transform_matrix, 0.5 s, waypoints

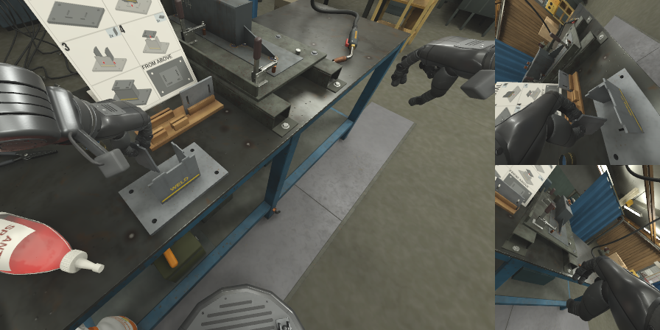R 502 -408 194, 32 -13 -94, 93 24 28, 36, tips 15 21 124, 24 72 125, 6 72 125, -10 40 66, -21 39 59. L 477 158 113, 15 21 -96, -81 59 0, 0, tips 15 -37 124, 23 -52 125, 7 -51 125, -10 -43 56, -22 -42 51. Base. Head -8 42. Camera 180 -21 449, 56 -10 -82, -14 -99 2
right matrix: -0.186 0.929 0.320 0.502 0.963 0.237 -0.128 -0.408 -0.195 0.284 -0.939 0.194; gripper: 0.036; thumb: 0.015 0.021 0.124; index: 0.024 0.072 0.125; middle: 0.006 0.072 0.125; ring: -0.010 0.040 0.066; little: -0.021 0.039 0.059
left matrix: -0.571 -0.806 0.155 0.477 -0.778 0.591 0.212 0.158 -0.263 0.001 -0.965 0.113; gripper: 0.000; thumb: 0.015 -0.037 0.124; index: 0.023 -0.052 0.125; middle: 0.007 -0.051 0.125; ring: -0.010 -0.043 0.056; little: -0.022 -0.042 0.051
base: 0.000 0.000 0.000
head: -0.141 0.735

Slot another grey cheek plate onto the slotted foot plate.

right matrix: -0.189 0.928 0.320 0.501 0.962 0.240 -0.129 -0.408 -0.196 0.284 -0.939 0.194; gripper: 0.037; thumb: 0.015 0.022 0.124
left matrix: -0.757 -0.620 0.206 0.443 -0.598 0.785 0.165 0.151 -0.263 0.002 -0.965 0.102; thumb: 0.016 -0.050 0.119; index: 0.022 -0.046 0.122; middle: 0.006 -0.044 0.121; ring: -0.010 -0.042 0.056; little: -0.021 -0.041 0.052
head: -0.142 0.727
